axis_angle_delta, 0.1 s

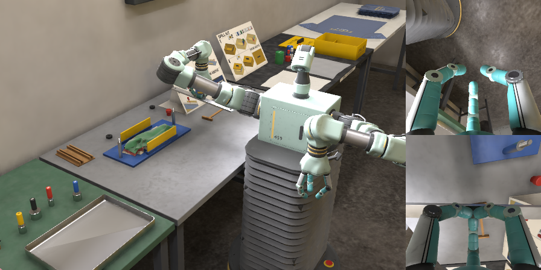R -26 -513 966, 0 0 -100, -62 -79 0, 3, tips 0 -10 131, 8 5 131, -8 4 131. L 405 220 971, 0 0 -100, 0 100 0, 31, tips 0 23 147, 20 -12 147, -21 -12 146. Base. Camera 1580 599 1822, -73 -50 -48, -57 82 0

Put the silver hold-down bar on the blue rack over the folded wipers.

right position: 2.8 0.2 0.1; rotation: 0.01 0.00 1.00 12.5; gripper: 0.0; thumb: 0.0 1.1 -0.8; index: -1.4 -1.0 -1.3; middle: 1.5 -0.9 -1.3
left position: 0.0 0.0 0.0; gripper: 3.2; index: 0.0 0.0 0.0; middle: 0.0 -0.1 0.0
base: 0.0 0.0 0.0
